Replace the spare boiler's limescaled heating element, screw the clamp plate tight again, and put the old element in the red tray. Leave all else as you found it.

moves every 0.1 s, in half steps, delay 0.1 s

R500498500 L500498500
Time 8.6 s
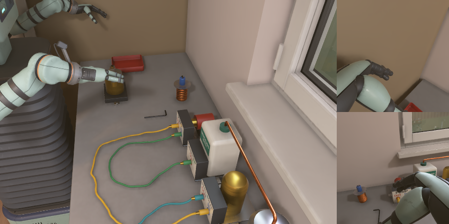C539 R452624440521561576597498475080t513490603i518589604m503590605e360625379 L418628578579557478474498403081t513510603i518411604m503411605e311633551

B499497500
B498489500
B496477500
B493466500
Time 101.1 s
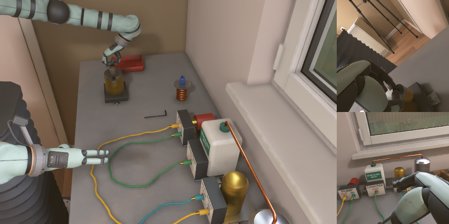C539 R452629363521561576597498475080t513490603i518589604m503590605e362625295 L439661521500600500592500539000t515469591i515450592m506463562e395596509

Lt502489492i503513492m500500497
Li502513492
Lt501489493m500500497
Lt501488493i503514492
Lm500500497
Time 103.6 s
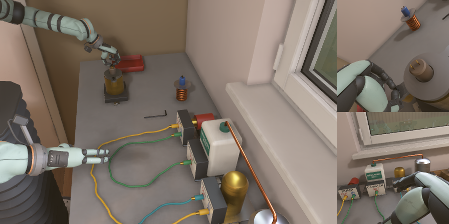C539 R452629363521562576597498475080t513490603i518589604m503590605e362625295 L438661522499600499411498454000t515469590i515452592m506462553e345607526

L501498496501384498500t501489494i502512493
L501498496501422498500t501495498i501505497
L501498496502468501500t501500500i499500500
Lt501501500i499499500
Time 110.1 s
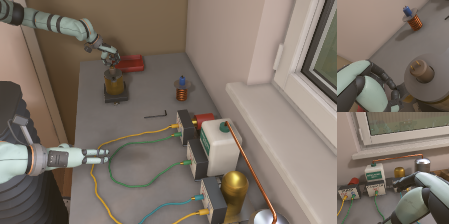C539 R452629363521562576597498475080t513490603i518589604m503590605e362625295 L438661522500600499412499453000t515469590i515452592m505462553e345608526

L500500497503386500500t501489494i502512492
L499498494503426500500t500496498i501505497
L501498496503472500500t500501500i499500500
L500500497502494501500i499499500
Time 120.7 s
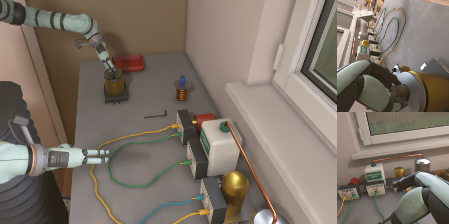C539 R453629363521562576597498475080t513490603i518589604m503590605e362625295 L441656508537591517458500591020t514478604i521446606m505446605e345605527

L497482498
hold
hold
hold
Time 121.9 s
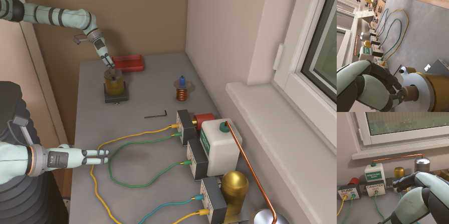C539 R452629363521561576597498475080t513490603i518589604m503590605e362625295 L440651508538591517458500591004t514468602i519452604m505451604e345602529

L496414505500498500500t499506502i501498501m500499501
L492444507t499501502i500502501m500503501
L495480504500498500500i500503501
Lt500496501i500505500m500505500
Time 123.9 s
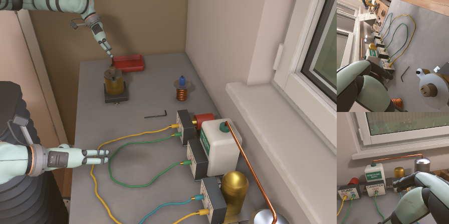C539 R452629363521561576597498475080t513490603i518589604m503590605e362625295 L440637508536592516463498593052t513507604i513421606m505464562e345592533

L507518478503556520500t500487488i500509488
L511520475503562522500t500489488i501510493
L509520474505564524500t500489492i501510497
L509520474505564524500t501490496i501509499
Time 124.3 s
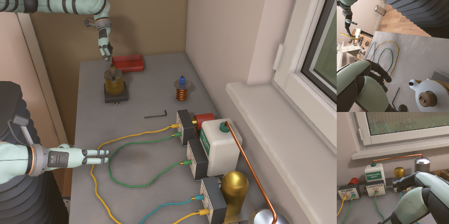C539 R452629363521562576597498475080t513490603i518589604m503590605e362625295 L441641504528596506499494600031t513492594i513433592m505464562e360594530

L506520475505564524500t501490499i501511500
L506520475506562522500t501490500i500505500
L507520473506562522500i500505500
L507518478506554519500t500494500i500502500
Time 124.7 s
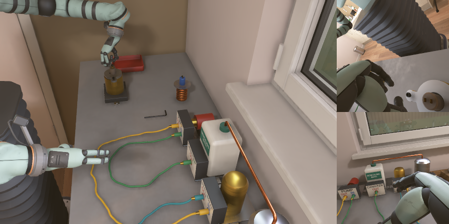C539 R452629363521562576597498475080t513490603i518589604m503590605e362625295 L443647498510599499552496585012t514479591i514445592m505464562e380594523

L506512482504542515500t499505499i500504499
L501506488503526510500t499506500i500501500
Lt501499500
Lt501497500
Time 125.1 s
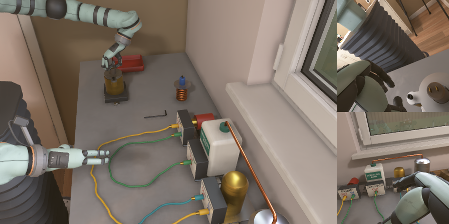C539 R453629362521561576597498475080t513490603i518589604m503590605e362625295 L444650494500600500574500568012t514480591i515447591m505464562e393593514

Lt501496500
Lt500499499i500502499
Lt500501500i500499500
L498504499t500499499i500501499
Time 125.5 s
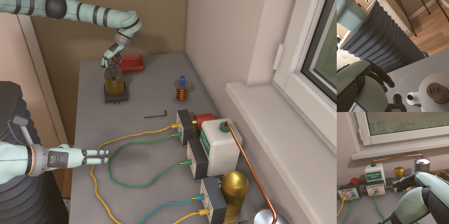C539 R452629363521561576597498475080t513490603i518589604m503590605e362625295 L444650494500600500573500568008t515476590i515448591m505464562e393593513

L498520499t500496499i500503499m500500498
L497532500t500493498i501506498m500500497
L497534500t500500501i500498501m500500499
L497532500t500501501i499497501m500500502
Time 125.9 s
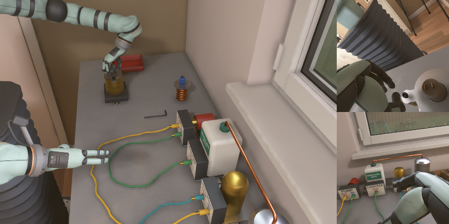C539 R452629362521561576597498475080t513490603i518589604m503590605e362625295 L444654494500600500573500568004t515473589i515450590m505464561e393596512

L498526499m500500502
L498518499t500501500
L498508499
L498500499
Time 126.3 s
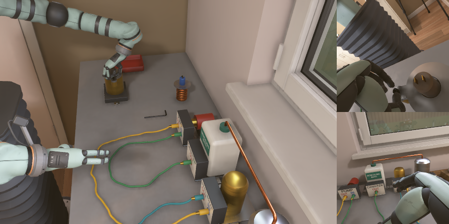C539 R453629362521561576597498475080t513490603i518589604m503590605e362625295 L444661494500600500573500568006t514474590i515447591m505464562e394599509

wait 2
Lt500496500i500504500
Lt500495500
Li500505500
Lt500497500i500505500
Lt500503500i500503500
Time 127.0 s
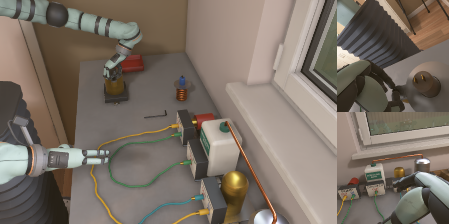C539 R452629363521561576597498475080t513490603i518589604m503590605e362625295 L444661494500600500573500568002t514471590i515450592m505464562e394599509

Lt501498498i501504498
Lt501492495i502508494m500500498
Lt501488494i502511493m500500497
Lt501491496i502509495
Lt502489495i501511494m500500497
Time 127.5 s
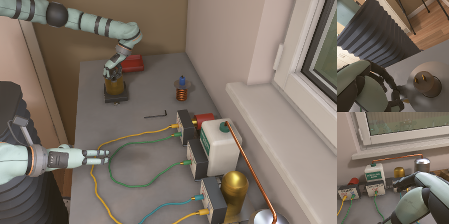C539 R452629362521561576597498475080t513490603i518589604m503590605e362625295 L444661494500600500573500568000t514470590i518453591m505464560e394599509

Lt502489494i499512493
Lt503487493i500513491m500500497
Li503514491
L499498502500488500500m500500497
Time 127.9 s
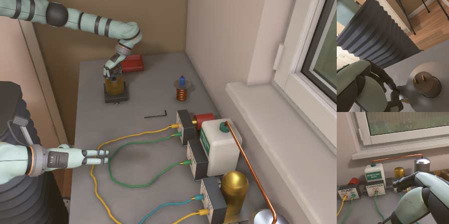C539 R452629362521561576597498475080t513490603i518589604m503590605e362625295 L444661494500600500573500568000t513470590i516453592m505464557e394599509

L499498502500446500500
L500498503500410500500m500500498
L499498504500394500500
L496498505500392500500
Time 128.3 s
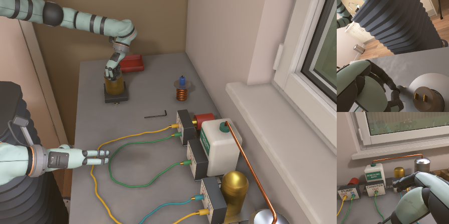C539 R453629362521561576597498475080t513490603i518589604m503590605e362625295 L444661494500600500535500594000t514470590i515453592m506464554e387600514

L496500505500392497500t503486492m500499499
L496500505500390497500
L495500504498390499500
L495500504500392500500
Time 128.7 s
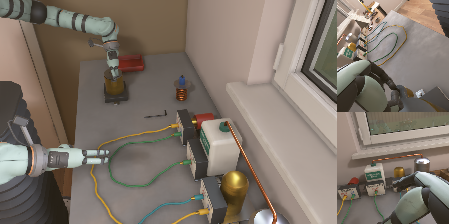C539 R452629362521561576597498475080t513490603i518589604m503590605e362625295 L444661495499600501455499589000t514469590i515453592m505463553e368603524

L493500502500392500500
L493500500500392497500e452514505
L492502497500394497500
L494500498500392497500
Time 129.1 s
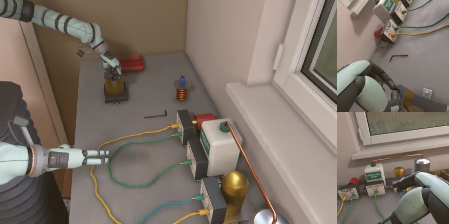C539 R453629362521561576597498475080t513490603i518589604m503590605e362625295 L444661495498600501408498539000t514469590i515453592m505463553e356602528

L494500498500390497500
L495500496501390498500
L495500496501390498500e526590407
L498500496501390498500
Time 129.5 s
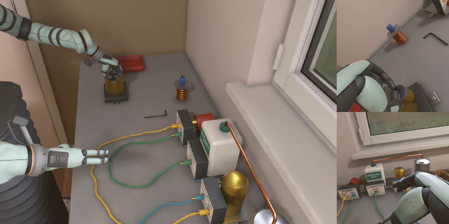C539 R452629363521562576597498475080t513490603i518589604m503590605e362625295 L443661495499600499413499450000t514469590i515453592m505463553e354617518

L498500496503392500500
L498500496503406500500t502491496i502510494
L498500496502444501500t501498499i501503499
Lt500501500i500499500
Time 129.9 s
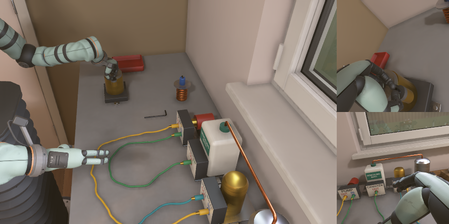C539 R452629362521561576597498475080t513490603i518589604m503590605e362625295 L443661495500600499468499405000t514469590i515453592m505463553e363634492

Lt500502500i499498500
Lt500503500i499498500
Lt500503500i499497500
Lt500503500
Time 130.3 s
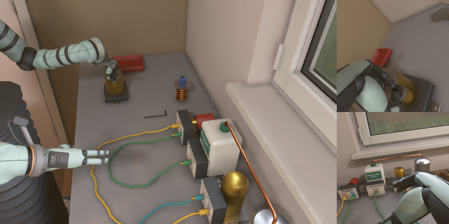C539 R453629362521561576597498475080t513490603i518589604m503590605e362625295 L443661495500600500471500404003t514471590i515450592m505463553e365635488

Lt500501500i500497499m500500502
Lm500500505
Lt501500501i500499500m500501506
Lm500501506
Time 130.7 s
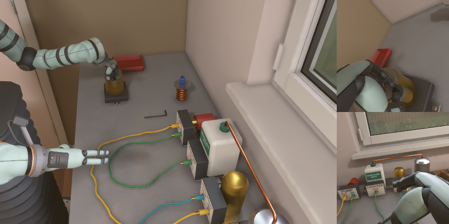C539 R452629362521561576597498475080t513490603i518589604m503590605e362625295 L443661495500600500471500404006t514473590i515447592m506463556e365635488

Lm500500505
hold
hold
L497470500500502500500t500501500
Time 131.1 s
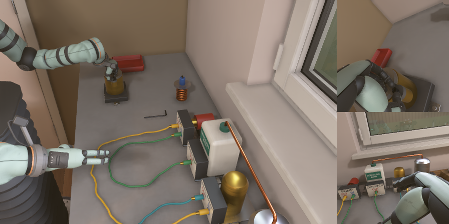C539 R453629362521561576597498475080t513490603i518589604m503590605e362625295 L443661495500600500471500404006t515473591i515447592m506463562e365635488

L498446503500508500500
L497444508500530500500e496486536
L496454512500554500500t500501500e478470581
L495474521500576500500
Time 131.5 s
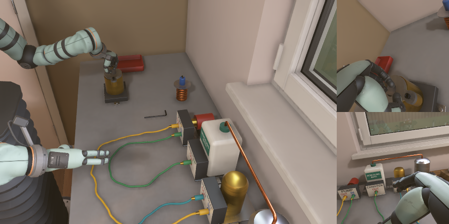C539 R453629362521561576597498475080t513490603i518589604m503590605e362625295 L443652496500600500456500410006t515474591i515447592m506463562e365634490

L494490525500592500500
L491496526497598500500
L491498526497600500500
L494498525498602499500
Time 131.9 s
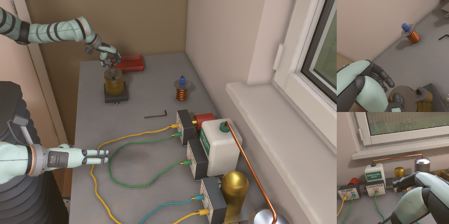C539 R452629363521561576597498475080t513490603i518589604m503590605e362625295 L442650501499600500409499458007t515474591i515447592m506463562e354620515

L494496525498602499500
L494496525498600499500e490438540
L494494528498598499500e512460521
L496494529497598500500e531478508
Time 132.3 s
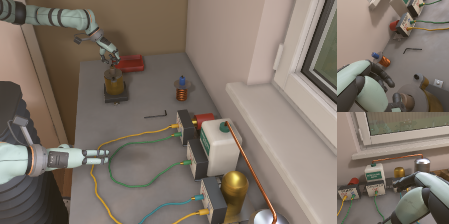C539 R452629363521561576597498475080t513490603i518589604m503590605e362625295 L441650506499600501405499532007t515474591i515447592m506463562e348605527

L495496526497600500500e551490498
L496496522498600499500e566494491
L495496521498600499500e578492485
L493496522500600500500
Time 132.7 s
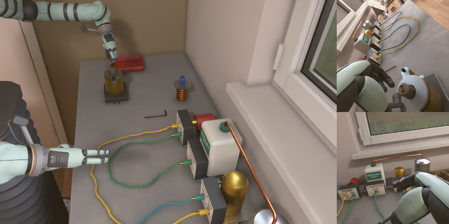C539 R452629363521562576597498475080t513490603i518589604m503590605e362625295 L440650512500600500453500588007t515474591i515447592m506463562e358602527

L493496522502600501500
L493496522502600501500
L493496522502600501500
L493500522502596501500
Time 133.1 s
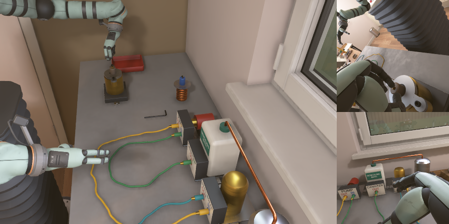C539 R452629363521562576597498475080t513490603i518589604m503590605e362625295 L439650516501600499517501599007t515474591i515447592m506463562e376598523

L495508521503588502500
L495530514504560501500
L496550505504528501500
L496548502
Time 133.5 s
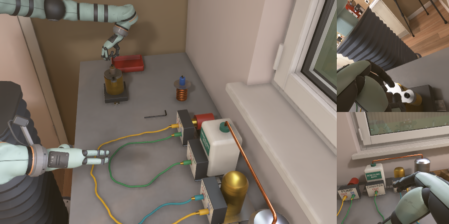C539 R453629362521561576597498475080t513490603i518589604m503590605e362625295 L438655521500600499572500569007t515474591i515447592m506463562e390595515

L497532500502502501500
L497516500
hold
hold
